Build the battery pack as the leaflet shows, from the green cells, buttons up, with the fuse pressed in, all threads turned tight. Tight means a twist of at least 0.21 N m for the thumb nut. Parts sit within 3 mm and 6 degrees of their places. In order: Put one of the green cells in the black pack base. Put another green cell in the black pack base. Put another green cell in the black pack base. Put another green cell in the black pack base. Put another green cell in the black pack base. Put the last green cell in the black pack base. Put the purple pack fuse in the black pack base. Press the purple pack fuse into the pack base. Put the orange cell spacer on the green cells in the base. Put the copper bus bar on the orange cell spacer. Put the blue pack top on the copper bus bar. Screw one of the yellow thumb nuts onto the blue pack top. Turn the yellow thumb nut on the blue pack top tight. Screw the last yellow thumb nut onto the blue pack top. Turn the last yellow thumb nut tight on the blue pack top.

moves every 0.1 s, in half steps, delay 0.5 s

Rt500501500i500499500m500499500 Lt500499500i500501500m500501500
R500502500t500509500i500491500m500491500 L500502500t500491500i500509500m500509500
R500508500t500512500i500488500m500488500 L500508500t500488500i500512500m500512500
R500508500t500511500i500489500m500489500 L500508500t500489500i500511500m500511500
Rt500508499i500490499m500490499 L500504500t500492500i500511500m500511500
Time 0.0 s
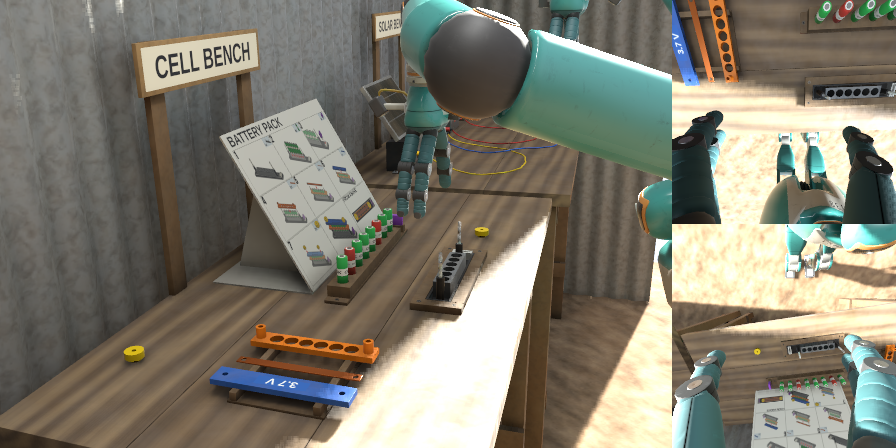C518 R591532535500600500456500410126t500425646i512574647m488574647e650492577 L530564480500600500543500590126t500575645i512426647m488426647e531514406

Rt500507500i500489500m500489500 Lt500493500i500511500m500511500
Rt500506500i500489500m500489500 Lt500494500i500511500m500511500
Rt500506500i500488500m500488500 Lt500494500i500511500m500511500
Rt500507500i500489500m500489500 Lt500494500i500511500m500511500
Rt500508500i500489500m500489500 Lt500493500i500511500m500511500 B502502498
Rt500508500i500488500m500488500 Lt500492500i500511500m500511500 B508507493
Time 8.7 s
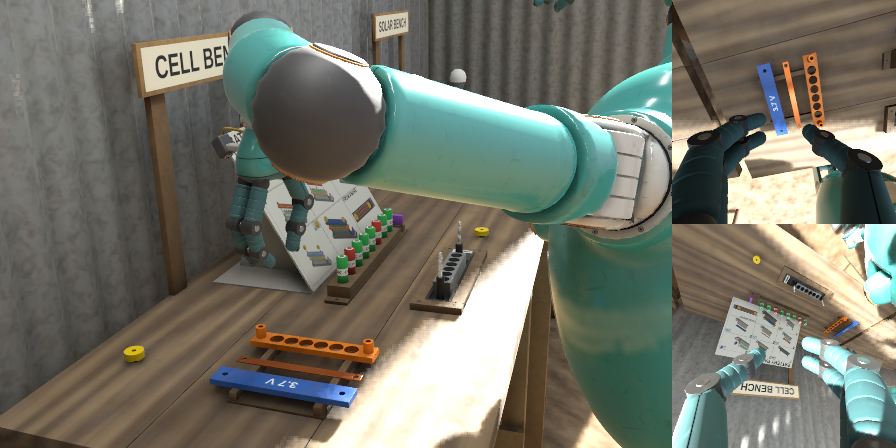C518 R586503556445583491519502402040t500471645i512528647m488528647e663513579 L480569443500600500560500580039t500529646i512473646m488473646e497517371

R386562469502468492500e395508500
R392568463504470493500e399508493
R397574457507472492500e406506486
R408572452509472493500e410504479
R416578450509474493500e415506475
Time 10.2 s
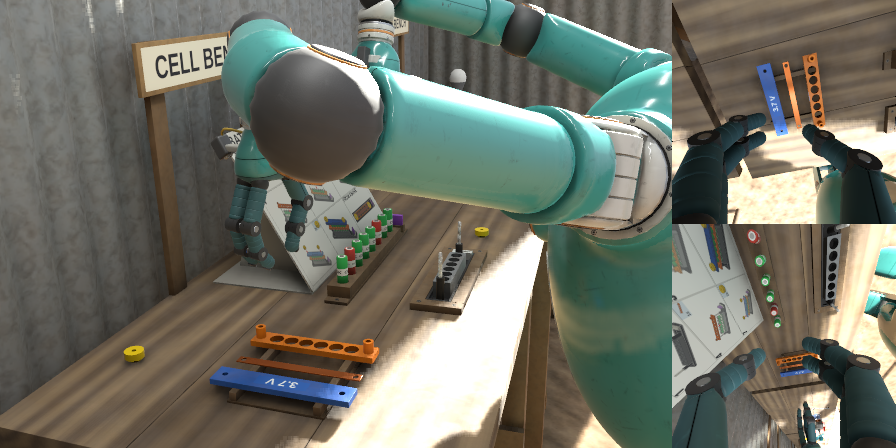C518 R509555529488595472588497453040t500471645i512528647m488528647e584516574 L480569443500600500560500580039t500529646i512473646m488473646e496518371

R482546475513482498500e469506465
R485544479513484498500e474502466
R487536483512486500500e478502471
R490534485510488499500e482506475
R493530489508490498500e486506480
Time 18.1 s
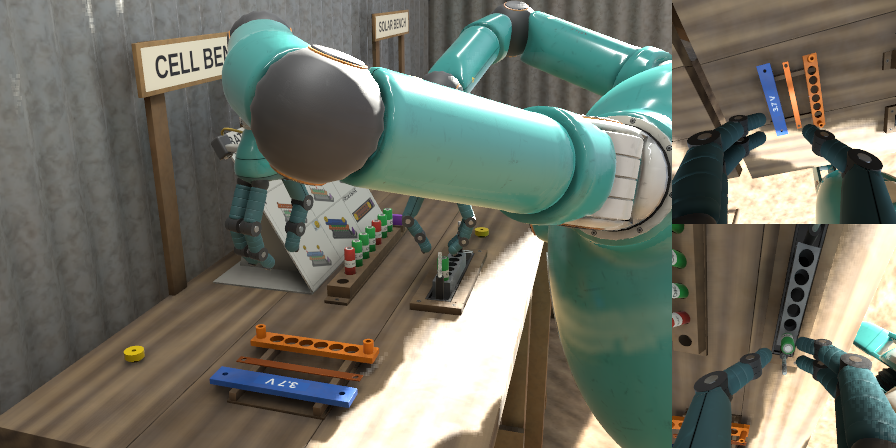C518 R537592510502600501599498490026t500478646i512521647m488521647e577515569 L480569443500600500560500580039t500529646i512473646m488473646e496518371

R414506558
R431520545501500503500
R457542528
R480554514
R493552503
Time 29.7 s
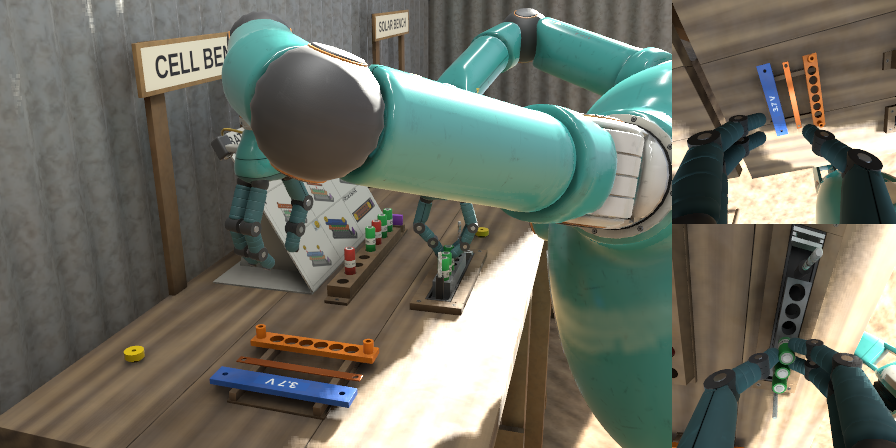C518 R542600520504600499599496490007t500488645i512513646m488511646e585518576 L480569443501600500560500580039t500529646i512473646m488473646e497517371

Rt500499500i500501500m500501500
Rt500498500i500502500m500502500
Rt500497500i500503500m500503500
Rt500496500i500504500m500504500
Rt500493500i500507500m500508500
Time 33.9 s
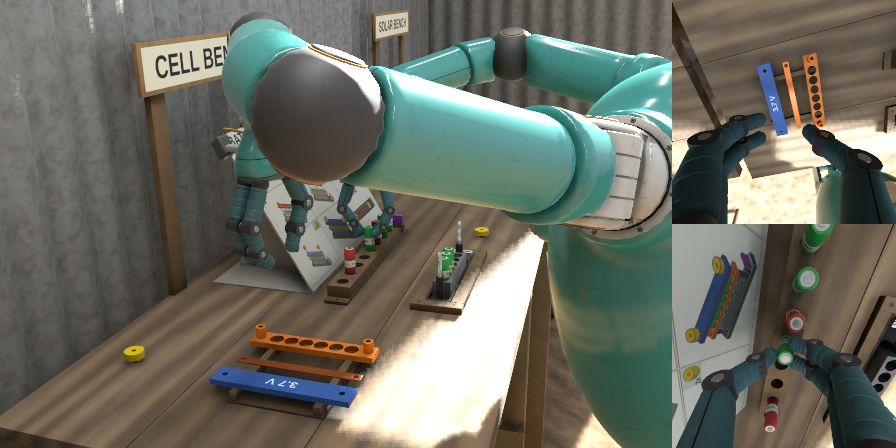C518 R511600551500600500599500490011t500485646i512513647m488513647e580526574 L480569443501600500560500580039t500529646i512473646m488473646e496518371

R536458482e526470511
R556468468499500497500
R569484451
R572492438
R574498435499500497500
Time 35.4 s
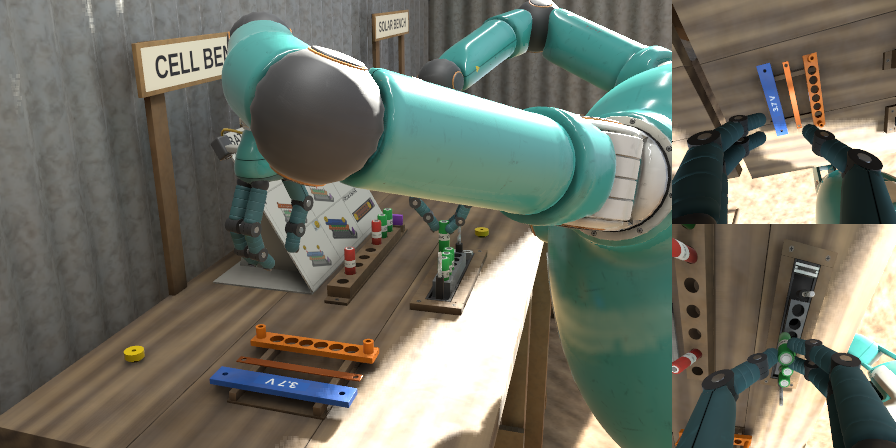C518 R542591526503600499599497490007t500487644i512512646m488511646e591514578 L480569443501600500560500580039t500529646i512473646m488473646e496518371

R502508501503500502500
R500520500503500502500
R500532500
R500536500
R500534500
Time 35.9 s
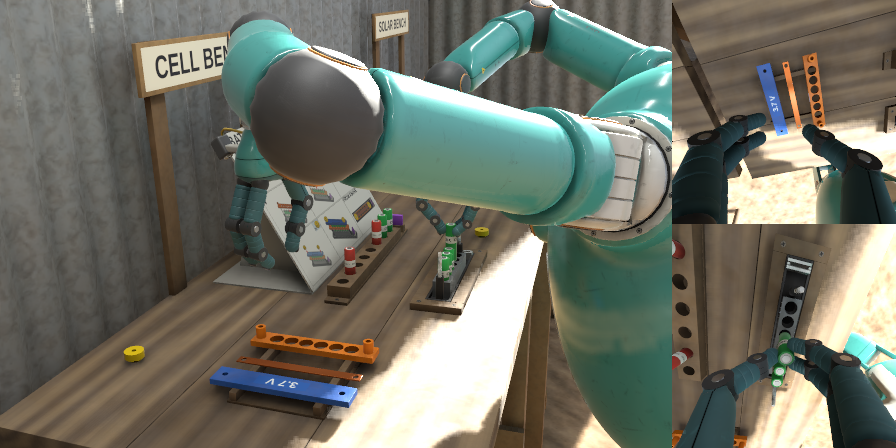C518 R544592525503600499599497490007t500487644i512512646m488511646e592514578 L480569443501600500560500580039t500529646i512473646m488473646e496518371

R500520500
hold
hold
R500500500t500510496i500491496m500492496
Rt500503499i500497499m500497499
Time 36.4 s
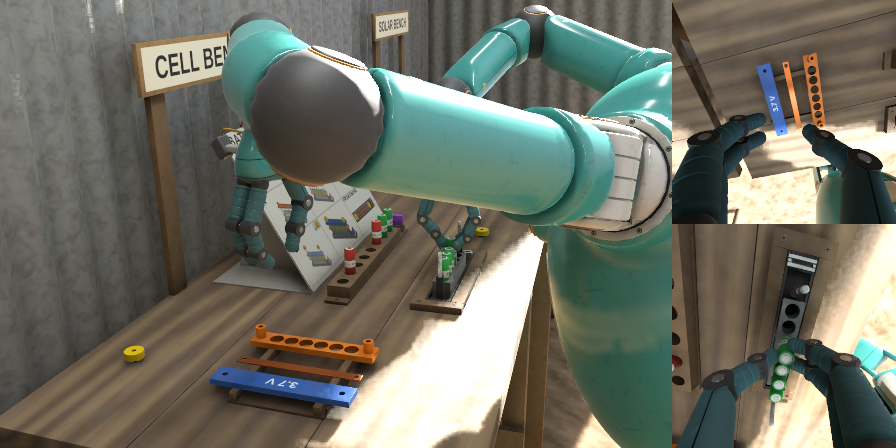C518 R544599525502600500599498490007t500487644i512512646m488511646e590517579 L480569443501600500560500580039t500529646i512473646m488473646e496518371

Rt500499500i500501500m500501500
Rt500498500i500502500m500502500
Rt500497500i500503500m500503500
Rt500496500i500504500m500504500
Rt500494500i500508500m500508500
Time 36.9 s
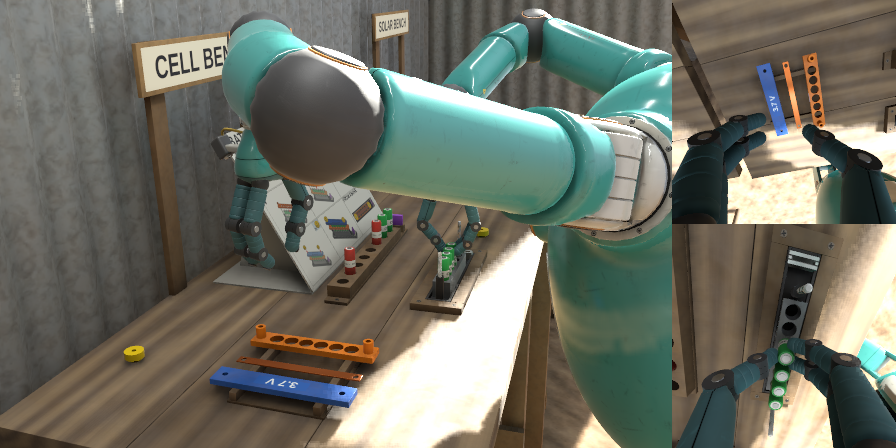C518 R544601525502600500599498490008t500487644i512512646m488511646e589519579 L480569443501600500560500580039t500529646i512473646m488473646e496518371

Ri500506500
Rt500497501
Rm500502500
R500496500
R500478500
R499456502
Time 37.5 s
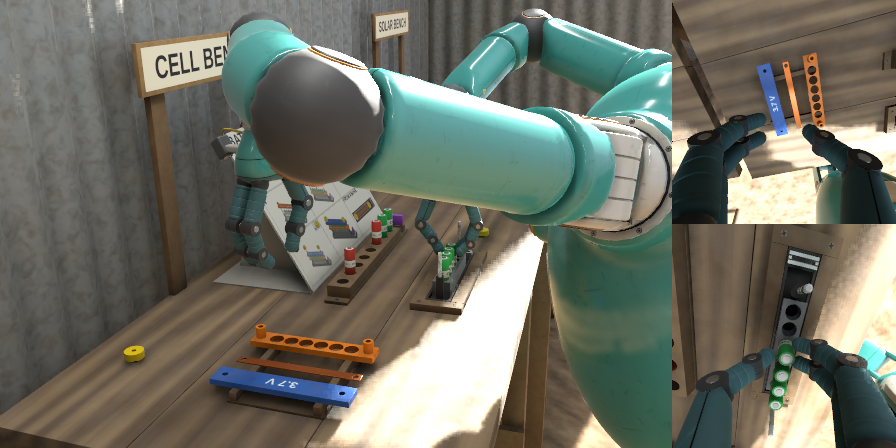C518 R544600525502600500599498490021t500480645i512518646m488518646e589519579 L480569443501600500560500580039t500529646i512473646m488473646e496518371

R493438512
R485436526e523468500
R466460552e518482501
R450488575
R445502588
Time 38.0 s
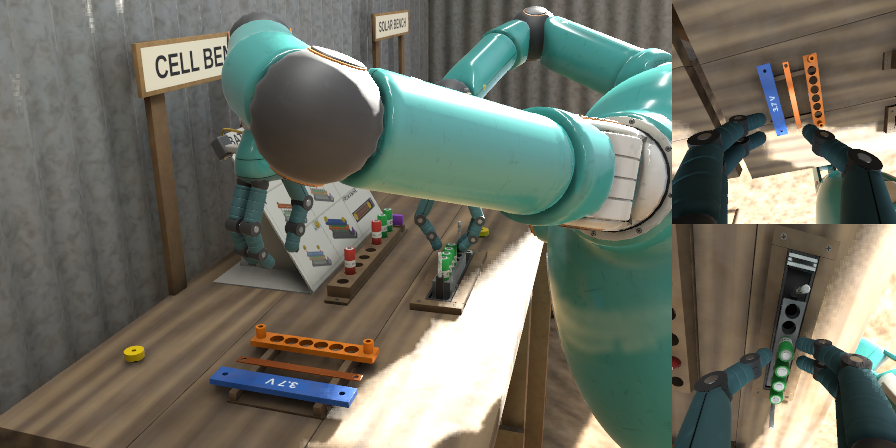C518 R544597525502600500599498490026t500478646i512521646m488521646e590518579 L480569443501600500560500580039t500529646i512473646m488473646e496518371

R444500590499500502500
R445500588
R444502585
R445506584
R448512579501498503500
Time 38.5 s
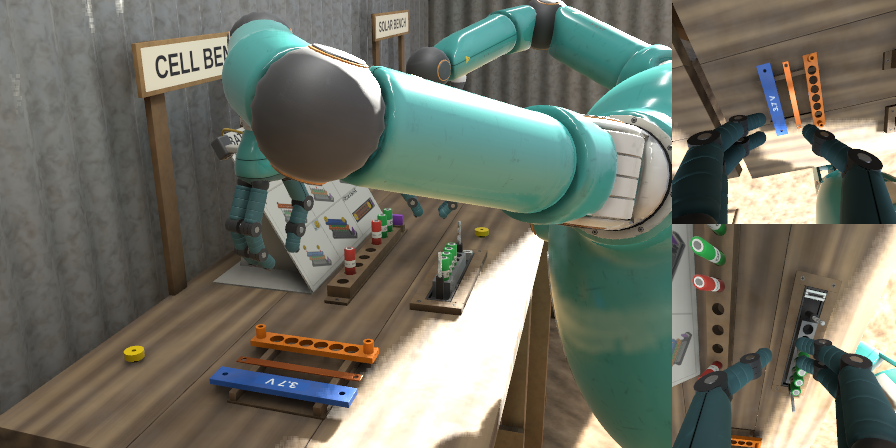C518 R536587538502600500599498489026t500478646i512521646m488521646e595513579 L480569443501600500560500580039t500529646i512473646m488473646e496518371

R464532556
R483550529e487522499
R495554509
R497544501
R498526499
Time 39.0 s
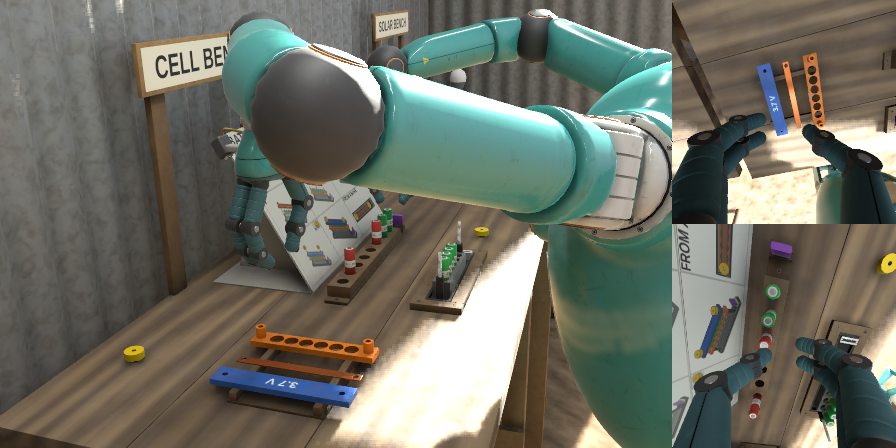C518 R521588562501600500599499490026t500478646i512521646m488521646e592519580 L480569443500600500560500580039t500529646i512473646m488473646e496518371

hold
hold
hold
Rt500505500i500495500m500496500
hold
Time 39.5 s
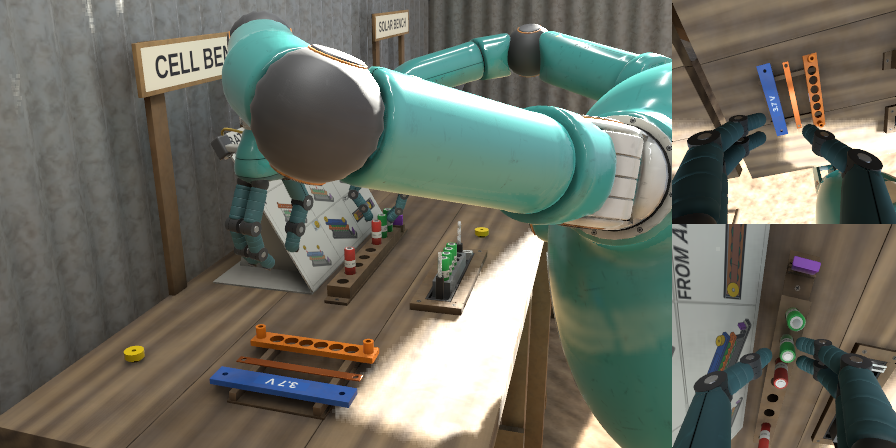C518 R517600568501600500600499491026t500478646i512521646m488521646e589526580 L480569443501600500560500580039t500529646i512473646m488473646e496518371

Rt500505500m500496500
Rt500505500i500495500m500496500
Rt500505500i500495500m500496500
Rt500505500i500495500m500496500
Rt500503500i500495500m500495500
Rt500503498i500498499m500498499
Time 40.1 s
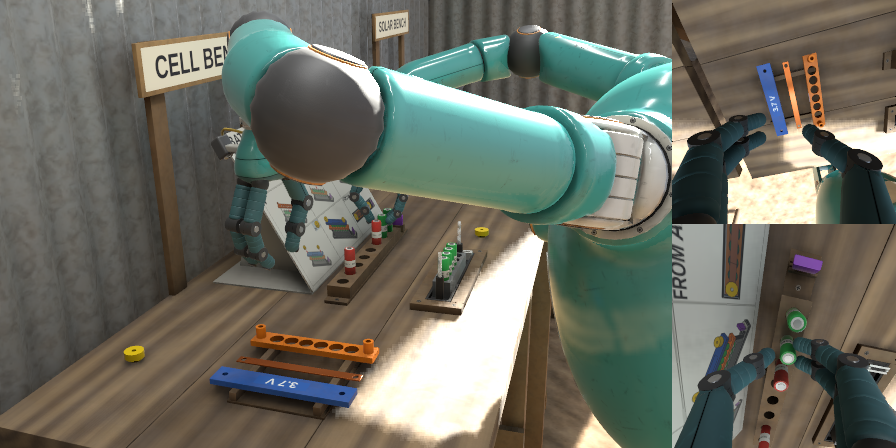C518 R517600568500600500600500490018t500482646i512517646m488518646e589526580 L480569443501600500560500580039t500529646i512473646m488473646e496518371

Rt500509496i500493497m500494498
Rt500515493i500489495m500490496
R500490500t500516492i500488494m500489495
R501472498t500516493i500488495m500488495
R513458494i500488495
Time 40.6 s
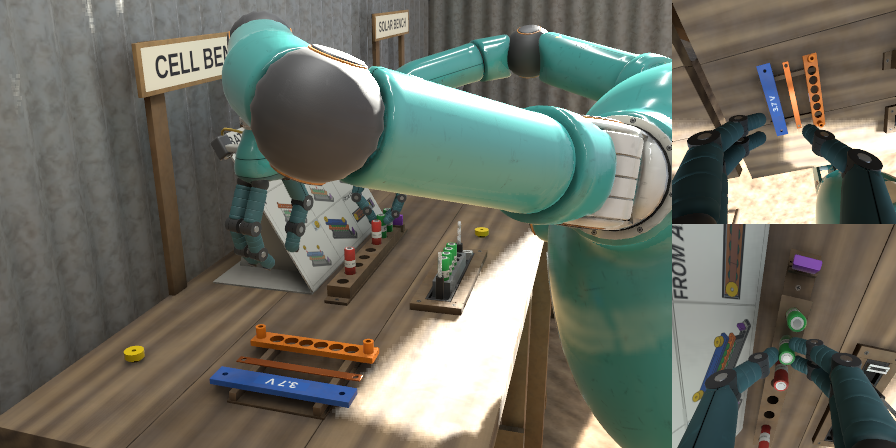C518 R517600568500600500600500490010t500486646i512513647m488514647e589526580 L480569443501600500560500580039t500529646i512473646m488473646e496518371

R532456486
R545464468
R550482444
R550494425499502497500
R545498417e505480496
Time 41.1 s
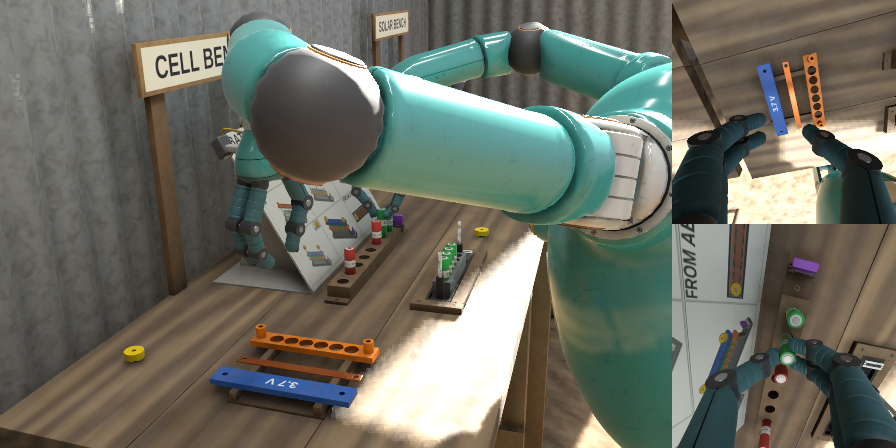C518 R517596568500600500600500490007t500488645i512512646m488513646e589525580 L480569443501600500560500580039t500529646i512473646m488473646e496518371

R543498416499500497500
R543498416
R545502422
R545506433499500497500
R543508451
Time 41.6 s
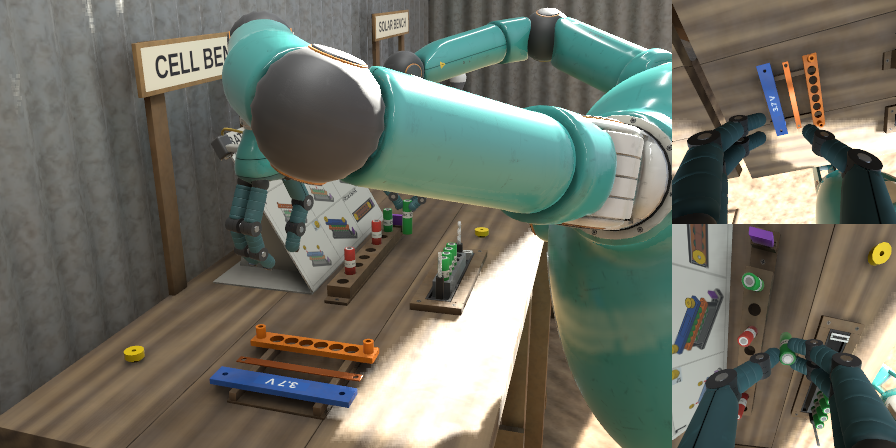C518 R530590554501600500599499490007t500489645i512512646m488513646e597519582 L480569443501600500560500580039t500529646i512473646m488473646e496518371

R537510469
R526508483
hold
R503502499
hold
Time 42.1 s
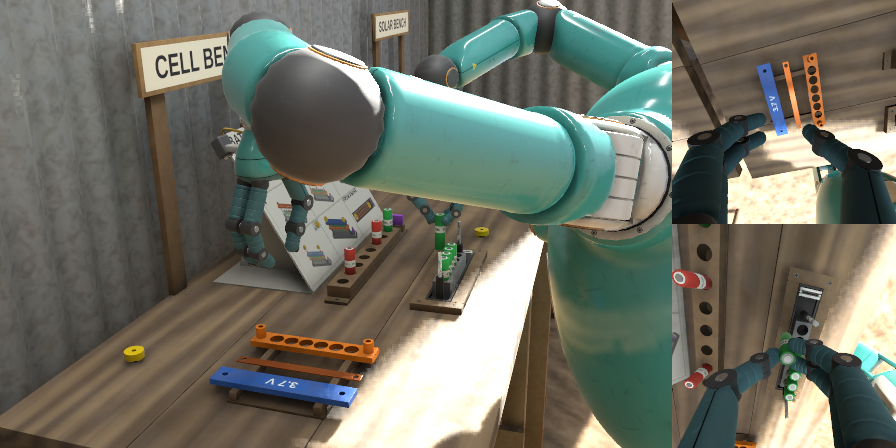C518 R542590533502600500599498490007t500489645i512512646m488513646e595515581 L480569443501600500560500580039t500529646i512473646m488473646e496518371

hold
R499502502
R498508503499500502500e499498497
R498522503
R499532502
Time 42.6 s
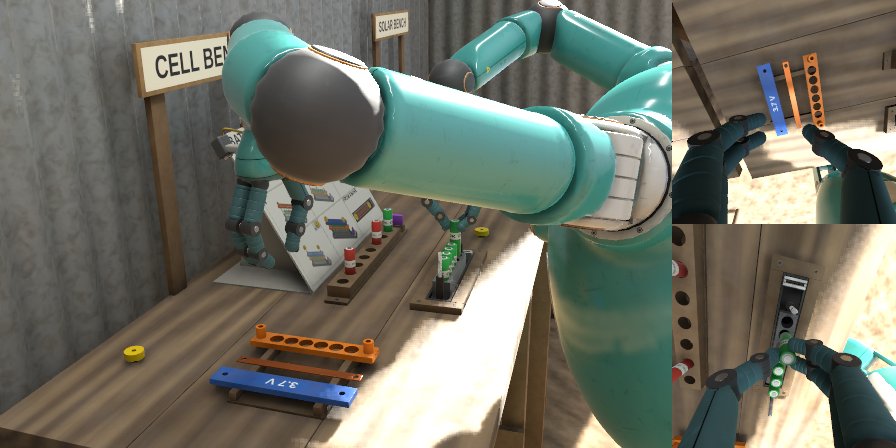C518 R546592530503600500599497490007t500489645i512512646m488513646e596515581 L480569443501600500560500580039t500529646i512473646m488473646e496518371

R500536500
R500532500
R500520500
hold
hold
hold
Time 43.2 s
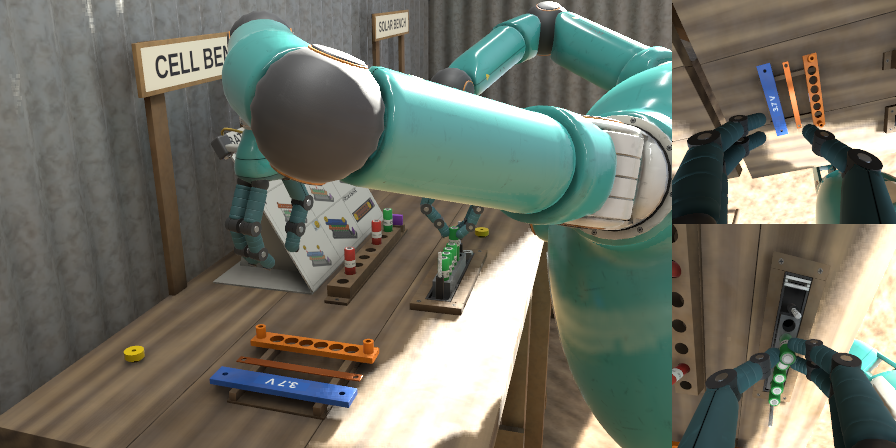C518 R546596531502600499599498490007t500489645i512512646m488513646e596517581 L480569443501600500560500580039t500529646i512473646m488473646e496518371

Rt500507497i500494498m500494498
Rt500499500i500499500m500499500
Rt500498500i500501500m500501500
Rt500498500i500503500m500503500
Rt500497500i500504500m500504500
Rt500492500i500508500m500508500
Rm500507500
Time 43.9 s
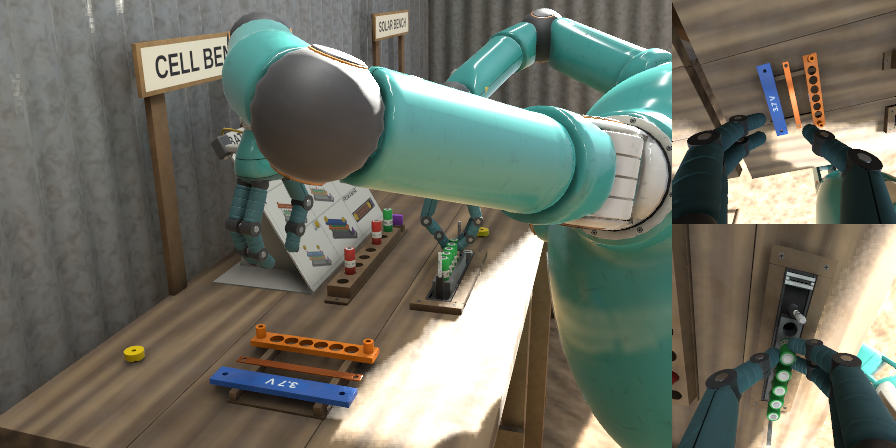C518 R546600531502600499599498490007t500488645i512512646m488513646e595519581 L480569443501600500560500580039t500529646i512473646m488473646e496518371

Ri500504500m500504500
Rm500501500
Rm500499500
R500488500
R501466498
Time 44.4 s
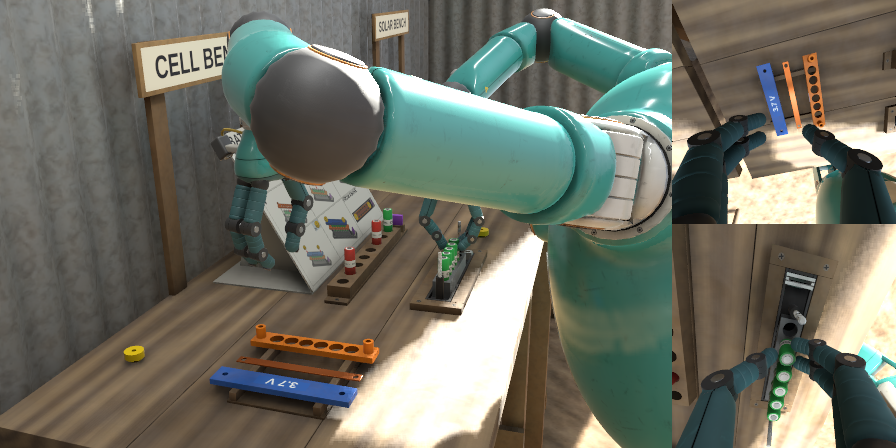C518 R546600531502600499599498490017t500483645i512517646m488518646e595519582 L480569443501600500560500580039t500529646i512473646m488473646e496518371

R496446507
R489436522
R475448546500502500500
R460476571500504500500e516496505
R452496588500506500500e510506506
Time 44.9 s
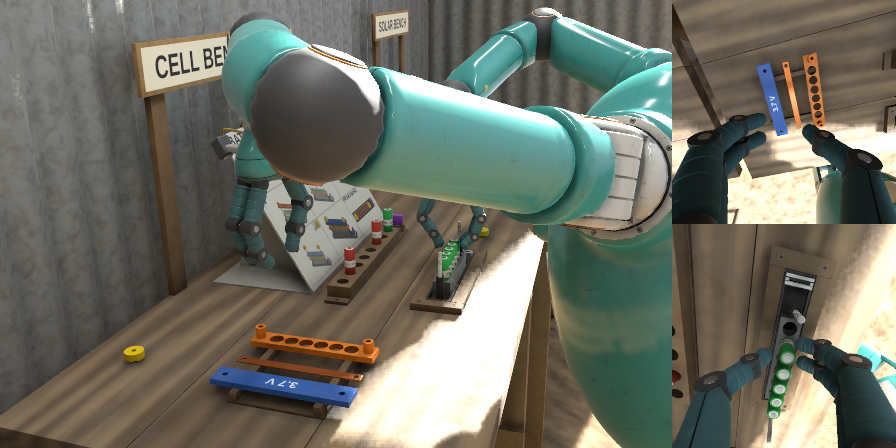C518 R546599531502600499599498490026t500478645i512521646m488521646e595519581 L480569443501600500560500580039t500529646i512473646m488473646e496518371

R449500593
R449502593502504501500
R447500592501504503500
R448502590501504503500
R450504591502504501500
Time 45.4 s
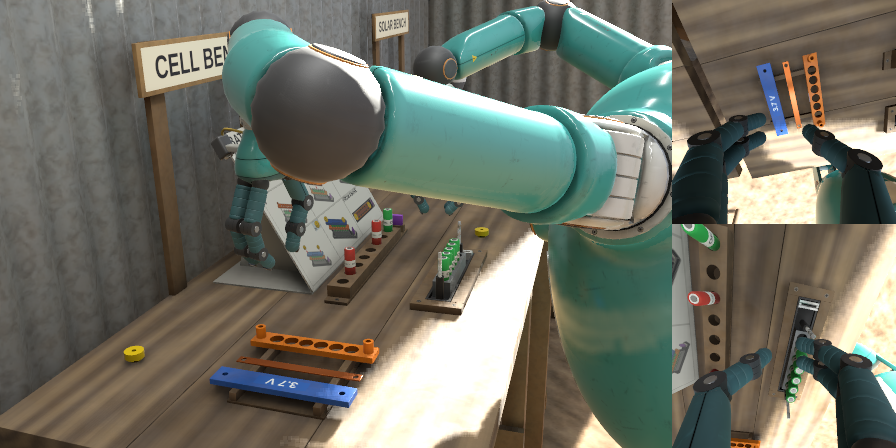C518 R539587543502600499599498488026t500478645i512521646m488521646e600514582 L480569443500600500560500580039t500529646i512473646m488473646e496518371

R458520573502504501500
R475542546
R489556519
R497552505e495516501
R499536502
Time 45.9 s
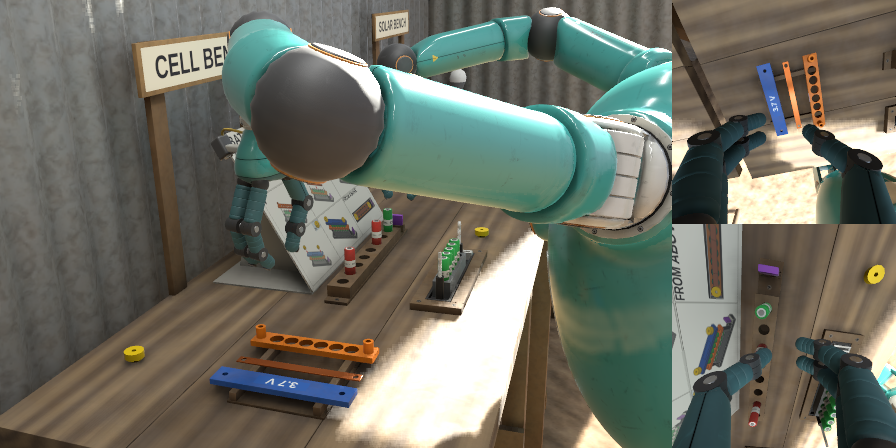C518 R525587568501600499599499484026t500478645i512521646m488521646e598519583 L480569443500600500560500580039t500529646i512473646m488473646e497517371

R500516500
hold
hold
hold
Rt500505500i500496500m500496500
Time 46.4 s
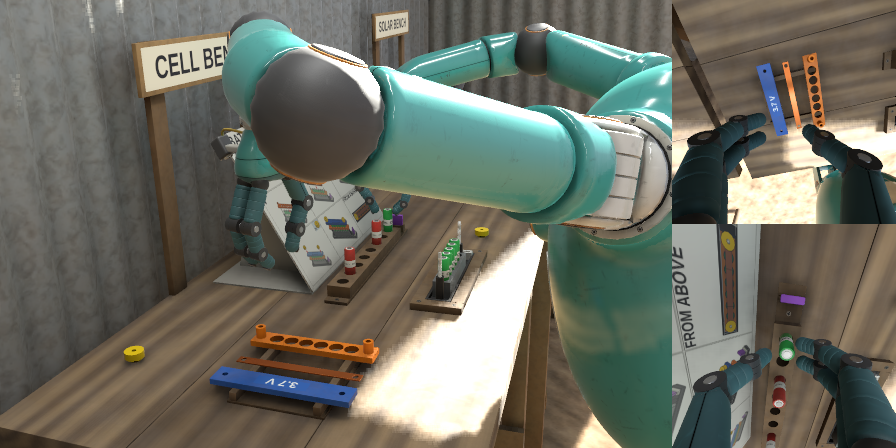C518 R521599577501600500598499483026t500478645i512521646m488521646e593525583 L480569443501600500560500580039t500529646i512473646m488473646e496518371

hold
Rt500505500i500495500m500496500
Rt500505500i500495500m500496500
Rt500505500i500495500m500496500
Rt500505500i500495500m500496500
Rt500502500i500495500m500496500
Ri500499500m500499500
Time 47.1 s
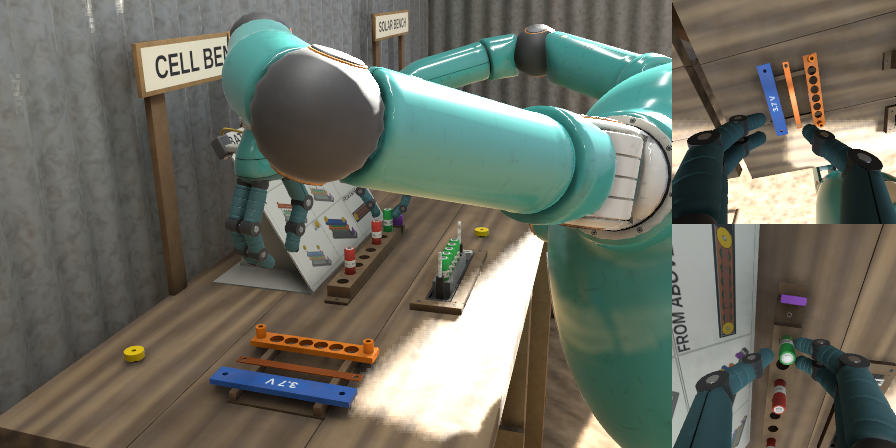C518 R521600577500600500598500483020t500481645i512518646m488519646e593526583 L480569443501600500560500580039t500529646i512473646m488473646e496518371

Rt500507497i500495498m500496498
Rt500513494i500491496m500492496
Rt500517492i500488494m500489495
Rt500515493
R500488500t500515493i500488495m500489496
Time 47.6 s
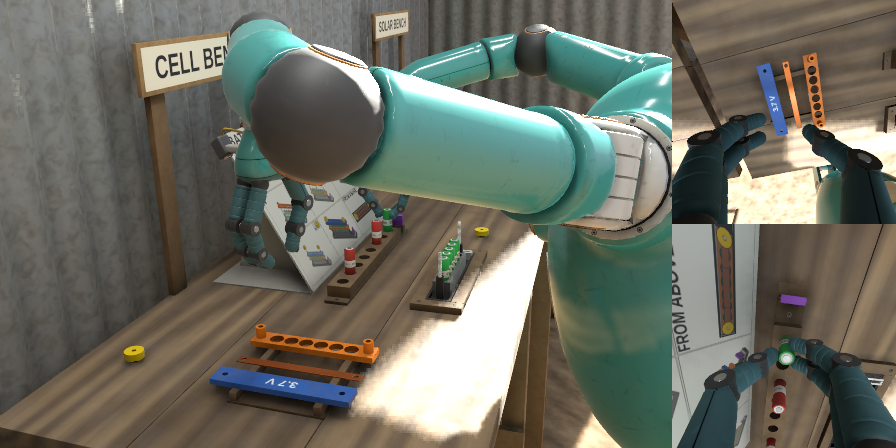C518 R521600577500600500598500483010t500486646i512513647m488514647e593526583 L480569443501600500560500580039t500529646i512473646m488473646e496518371

R500470500
R511456493
R532454482
R546466462
R546482434
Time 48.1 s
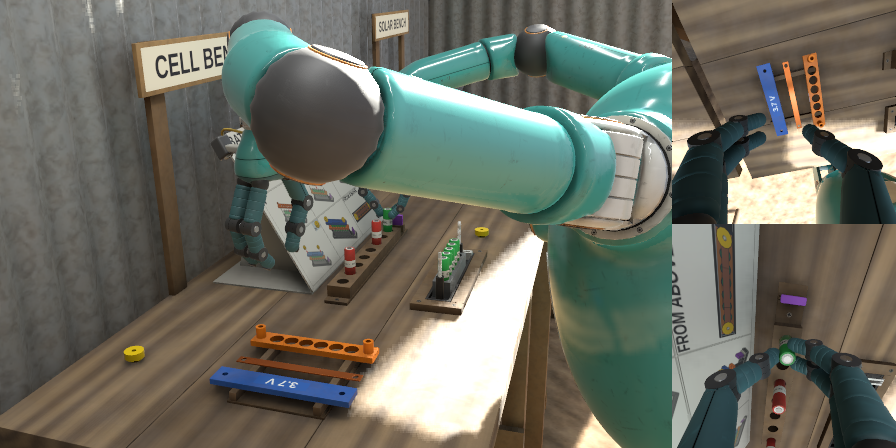C518 R521600577501600500598499483007t500488645i512512646m488513646e593526583 L480569443501600500560500580039t500529646i512473646m488473646e496518371

R543492416
R538494409499500497500
R538496409e500478493
R536496409
R539498416499500497500
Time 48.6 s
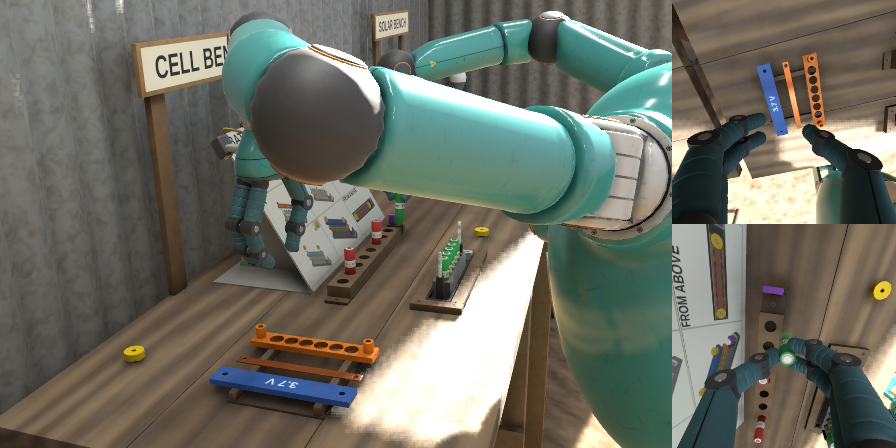C518 R528590571500600500598500483007t500488645i512512646m488513646e599520584 L480569443501600500560500580039t500529646i512473646m488473646e496518371

R544504426
R545508445
R540510468
R527510486
R512506496
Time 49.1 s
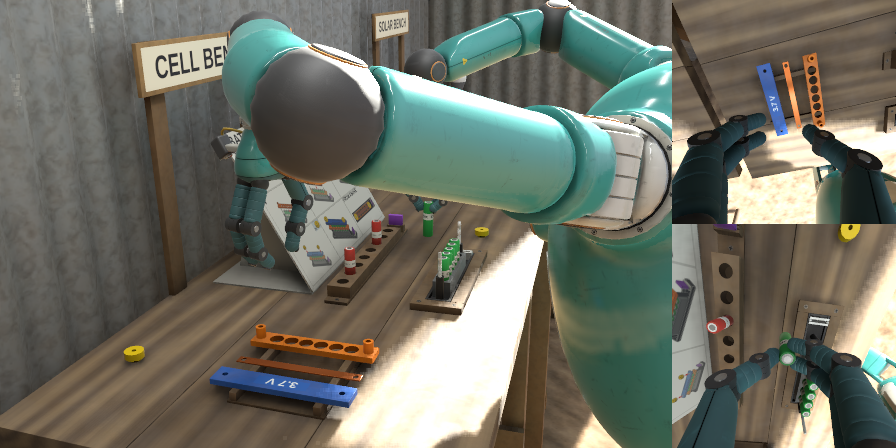C518 R538588546501600500598499482007t500488645i512512646m488513646e601515583 L480569443501600500560500580039t500529646i512473646m488473646e496518371

hold
hold
R499506502
R499514502499500497500
R499526502
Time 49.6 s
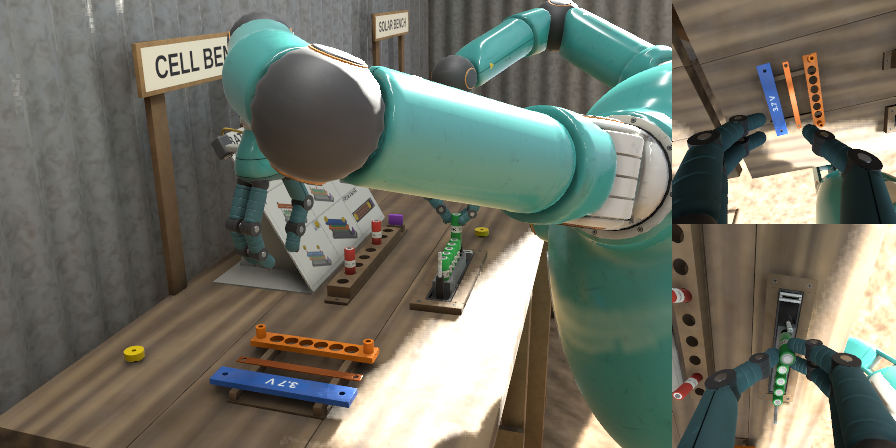C518 R548591535502600500598498483007t500488645i512512646m488513646e601514583 L480569443501600500560500580039t500529646i512473646m488473646e496518371

R499534502
R500536500
R500532500
R500520500
hold
hold
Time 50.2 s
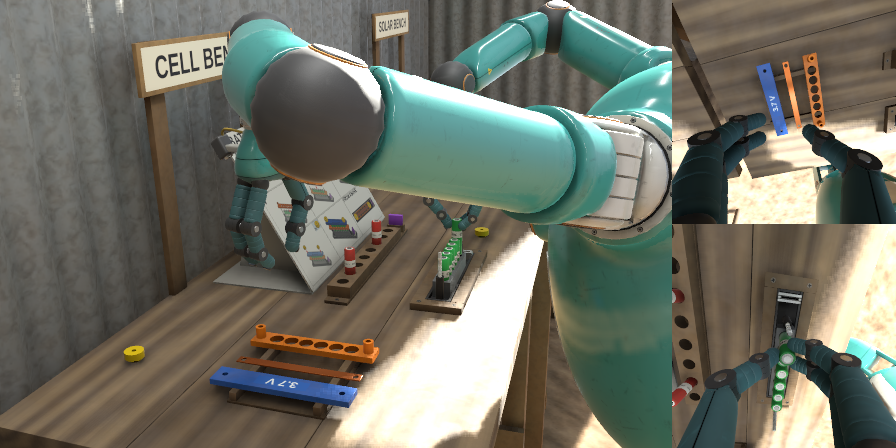C518 R548594536503600499598497483007t500488645i512512646m488513646e601516583 L480569443501600500560500580039t500529646i512473646m488473646e496518371

Rt500511496i500491497m500491497
Rt500504499i500497499m500497499
Rt500499500i500501500m500501500
Rt500498500i500502500m500502500
Rt500497500i500503500m500503500
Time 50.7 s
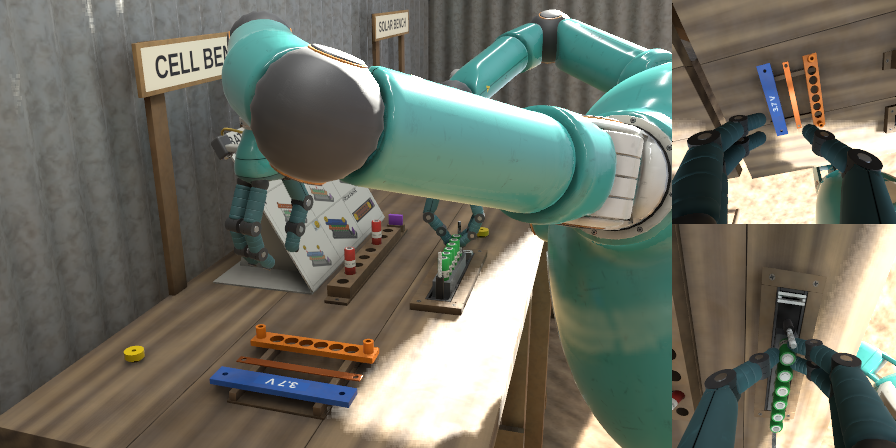C518 R548600536503600499598497483007t500488645i512512646m488513646e599520584 L480569443501600500560500580039t500529646i512473646m488473646e496518371

Rt500496500i500504500m500504500
Rt500487500i500514500m500514500
Rt500487500
Rm500508500
Rt500495500i500504500
R500496500
R500478500e505480496
R499456502
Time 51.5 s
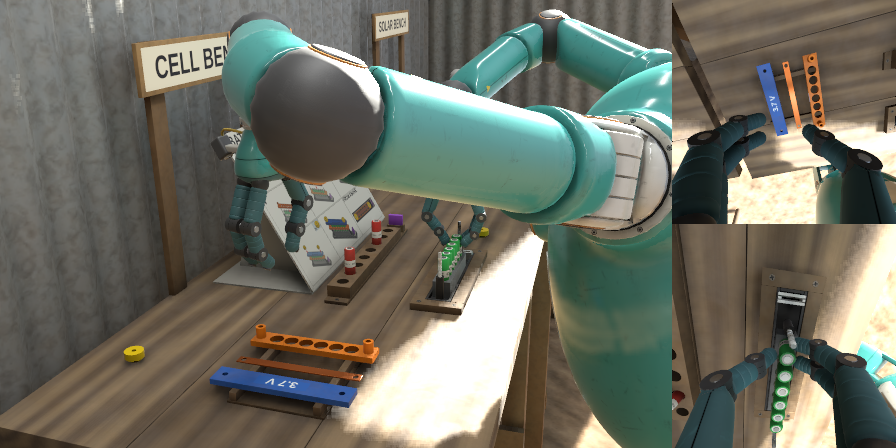C518 R548600536503600499598497483020t500481645i512518647m488520646e599520584 L480569443501600500560500580039t500529646i512473646m488473646e496518371

R493440515499504502500
R488442532499508502500
R475464562500516500500
R463492585500520500500
R458508596502522501500
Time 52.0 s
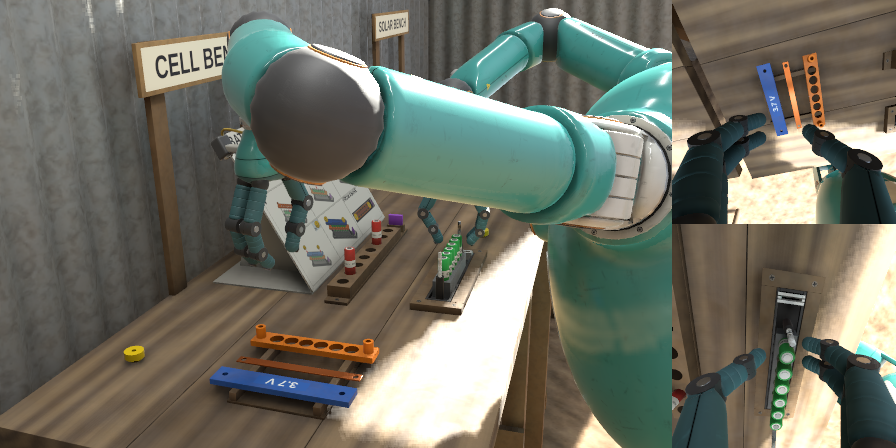C518 R548598536503600499598497483039t500471645i512528647m488528646e599518583 L480569443501600500560500580039t500529646i512473646m488473646e497518371

R458508596502524501500
R460508595502524501500e496510502
R460508595502524501500e493508500
R457508595502522501500
R458508594501522503500
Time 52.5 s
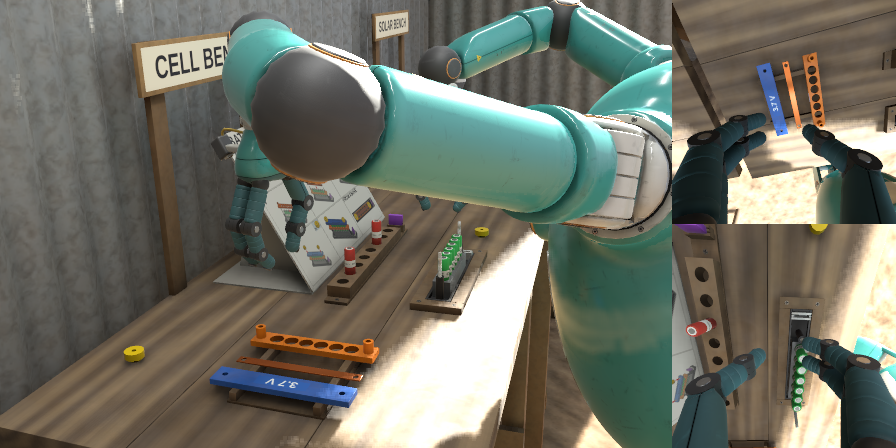C518 R543588548502600498596497472040t500471645i512528647m488528646e605515584 L480569443501600500560500580039t500529646i512473646m488473646e497517371

R465524582501520503500
R474536563502516501500
R486544536502510501500
R493542512
R499526502
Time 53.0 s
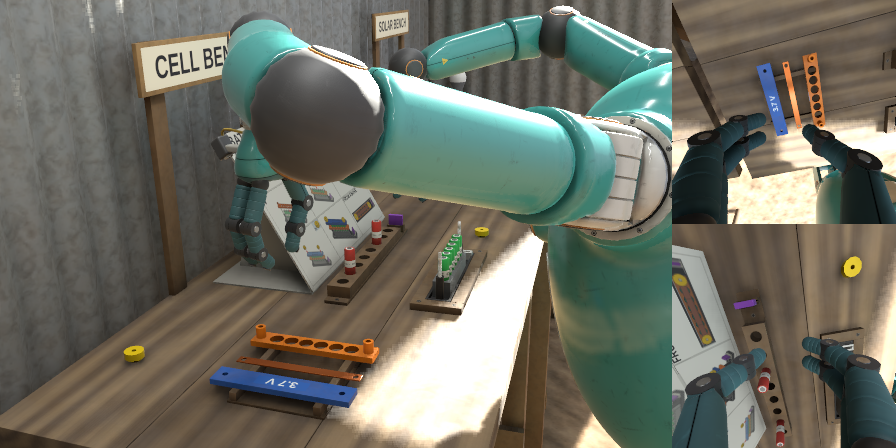C518 R532590575502600499588498452040t500471645i512528647m488528646e603519585 L480569443500600500560500580039t500529646i512473646m488473646e496518371

hold
hold
R498514499
R498530499
R500534500501500498500
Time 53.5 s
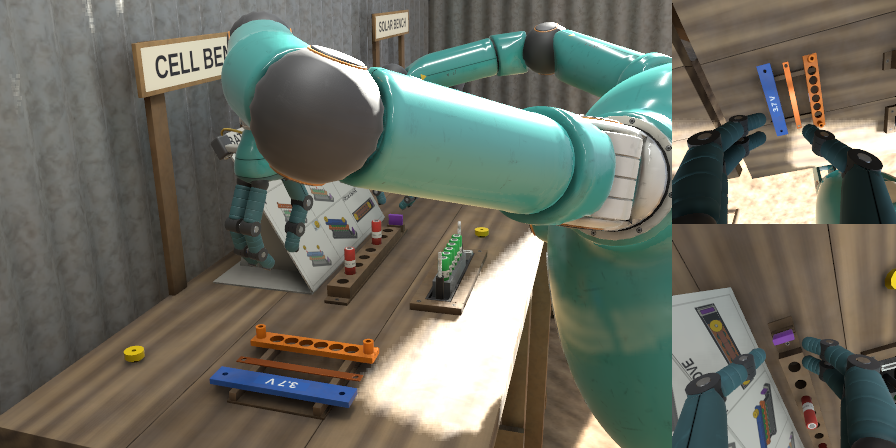C518 R526599589500600499581499441040t500471645i512528647m488528646e598526585 L480569443501600500560500580039t500529646i512473646m488473646e496518371

R500528500
R500518500
hold
hold
hold
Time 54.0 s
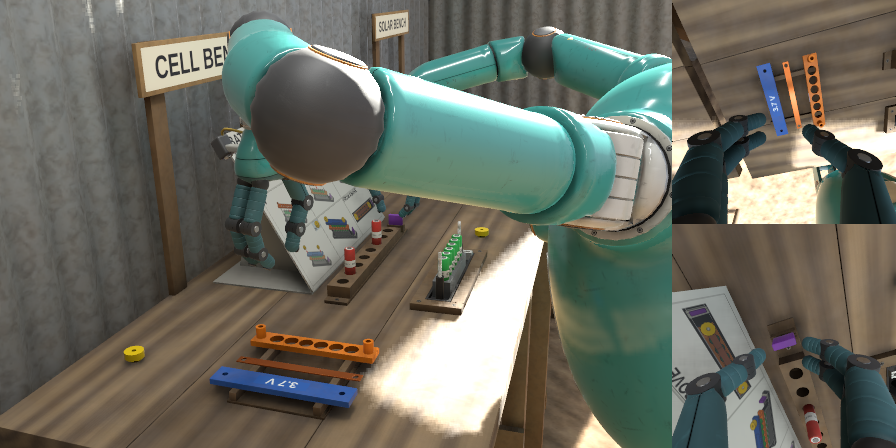C518 R526603589500600499581499441040t500471645i512528647m488528646e598528585 L480569443501600500560500580039t500529646i512473646m488473646e496518371

Rt500508500i500492500m500492500
Rt500504499i500497499m500498500
Rt500517495i500487497m500487497
Rt500505500i500495500m500496500
Ri500497501m500497501
Rt500498501i500500501
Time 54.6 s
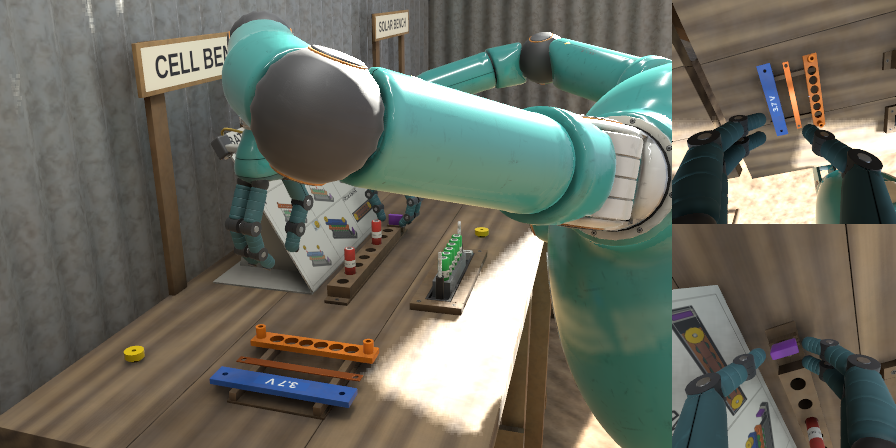C518 R526607589501600500581499441039t500471645i512528647m488528646e597530585 L480569443501600500560500580039t500529646i512473646m488473646e496518371

Rt500516494i500488496m500489497
Rt500529484i500477490m500478490
R500492500t500532482i500473488m500476489
R502478501t500526486i500471488m500485493
R503458499t500519491m500497499
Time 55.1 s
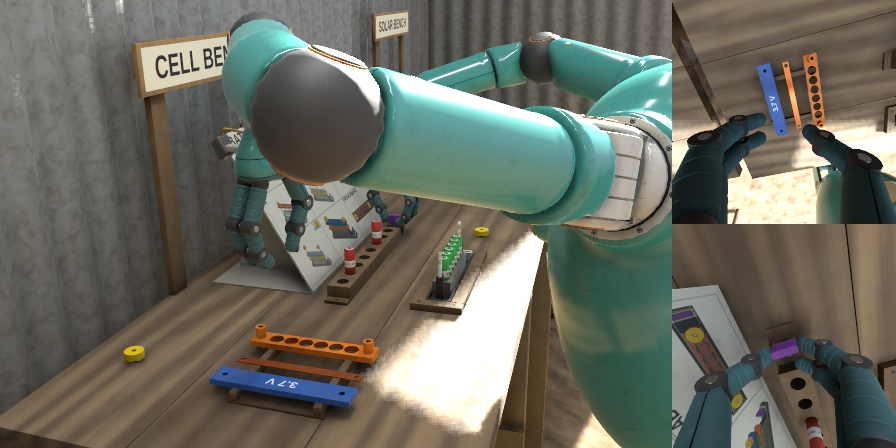C518 R526607589501600500581499441024t500479645i512522647m488520646e597530585 L480569443501600500560500580039t500529646i512473646m488473646e496518371

R501438498500502500500t500513495i500472490m500503503
R507428488t500510497i500474491m500505504e512458496
R519428469500502500500t500508497i500477492m500506503
R534446448t500506498i500480493m500507503
R549474429500502500500t500504499i500483495m500507503
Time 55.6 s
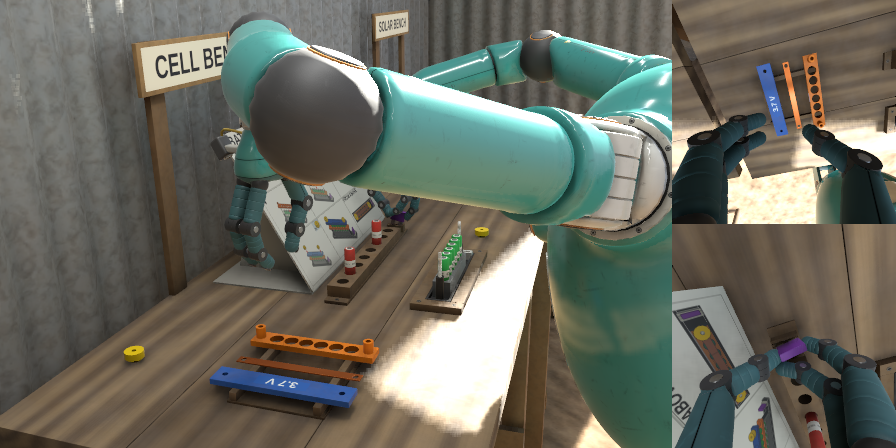C518 R526604590501600500581499441006t500489641i512527648m488498637e597529585 L480569443501600500560500580039t500529646i512473646m488473646e496518371

R556494419t500502500i500485496m500507503
R557500417t500503499i500486496
R557500417i500488496m500504501
R557500417t500504498i500490497m500503501e525484501
R555508421i500490497e515484498
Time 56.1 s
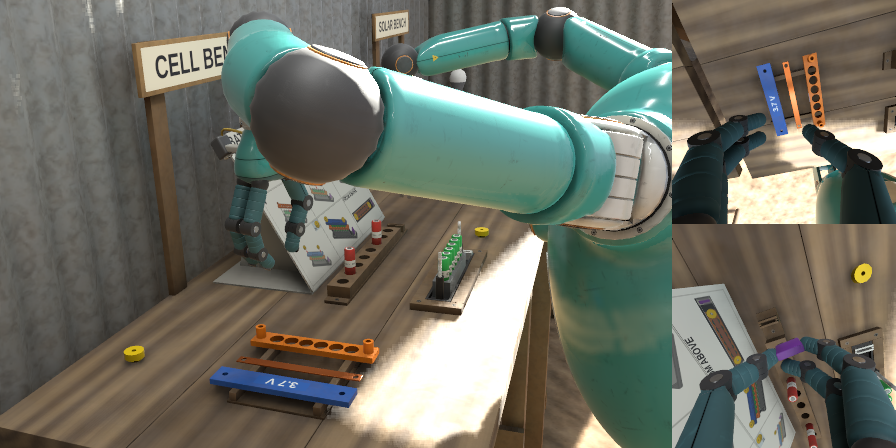C518 R531588581500600500580500440012t500486644i512525647m488505642e603519585 L480569443501600500560500580039t500529646i512473646m488473646e496518371

R549520427t500507498i500489497m500500499
R536534447t500510497i500487496m500498499
R518552474t500511496i500486496m500497499
R505556491500500500500i500485495m500497499
R501550498t500511496m500497499
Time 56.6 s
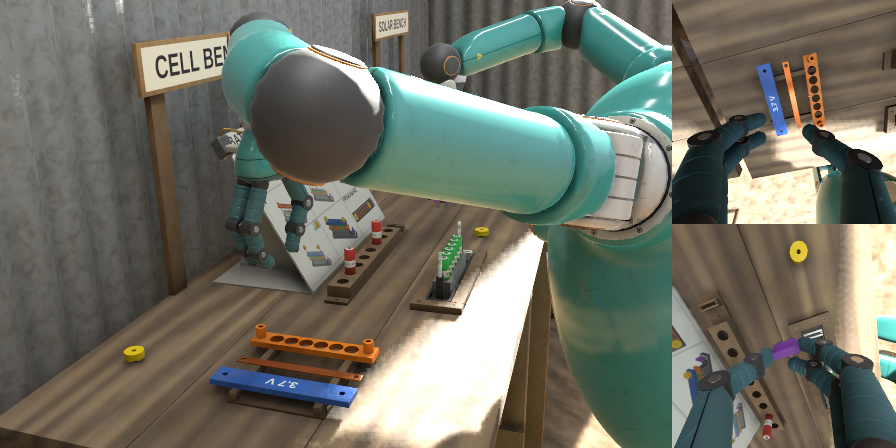C518 R546588558500600500580500440018t500482645i512522647m488512645e613515586 L480569443501600500560500580039t500529646i512473646m488473646e496518371

R500534500t500510497i500486496m500499500
Rt500509497
Rt500508497i500487496m500501501
R498500499t500506498i500488497m500502501
Rt500505498i500489497m500503501
